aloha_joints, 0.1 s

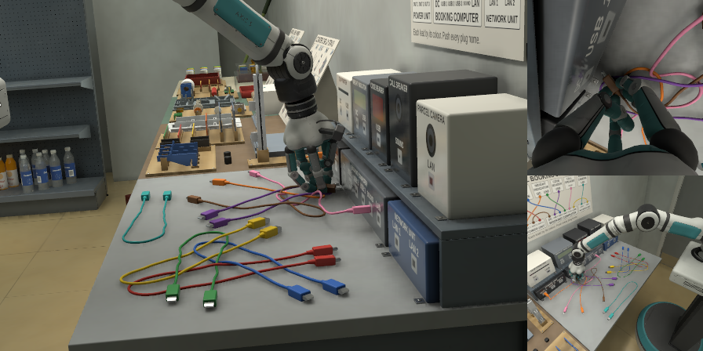R joints -32 70 57 -3 40 -122, 702 389 23, 21 9 -97, -89 42 -15, 30, tips 0 28 100, 13 -3 150, 12 17 147, -12 16 146, -13 -3 149. Torso joints 710. Base. Camera 522 -1011 379, 4 97 -23, 100 -6 -7
[-0.554, 1.220, 0.998, -0.048, 0.690, -2.128, 0.19, 0.000, 0.028, 0.100, 0.013, -0.003, 0.150, 0.012, 0.017, 0.147, -0.012, 0.016, 0.146, -0.013, -0.003, 0.149, 0.710, 0.000, 0.000, 0.000]

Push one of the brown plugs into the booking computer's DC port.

[-0.554, 1.221, 0.998, -0.048, 0.690, -2.128, 0.19, 0.000, 0.028, 0.100, 0.003, -0.002, 0.145, 0.013, 0.018, 0.147, -0.012, 0.016, 0.146, -0.003, -0.005, 0.144, 0.710, 0.000, 0.000, 0.000]
